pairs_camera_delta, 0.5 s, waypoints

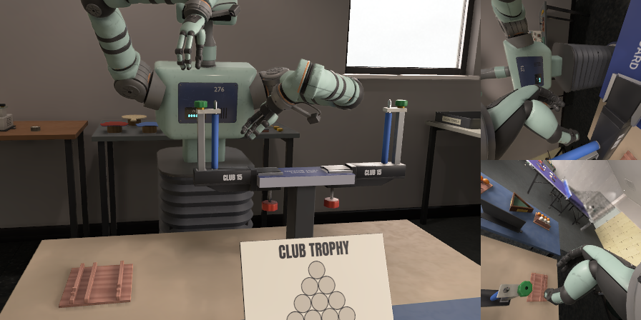R -108 -216 1035, -1 98 22, -36 20 -91, 43, tips 12 12 104, 18 67 105, 4 67 105. L 23 -63 1129, -67 74 4, 18 22 -96, 47, tips 13 -9 105, 17 -69 106, 4 -69 105. Base. Camera 498, 2 -98 -22

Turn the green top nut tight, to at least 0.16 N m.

R: position x=-2 y=+1 z=-1 grip=+1 thumb thumb_x=+0 thumb_y=+0 thumb_z=+0 index index_x=+0 index_y=+0 index_z=+0 middle middle_x=+0 middle_y=+1 middle_z=+0 | L: position x=-1 y=+1 z=+0 rotation rx=+0.0 ry=+0.0 rz=-0.1 grip=+1 thumb thumb_x=+1 thumb_y=+1 thumb_z=+0 index index_x=+0 index_y=+1 index_z=+0 middle middle_x=+0 middle_y=+0 middle_z=+0 | base forward=+0 left=+0 turn_left=+0.0
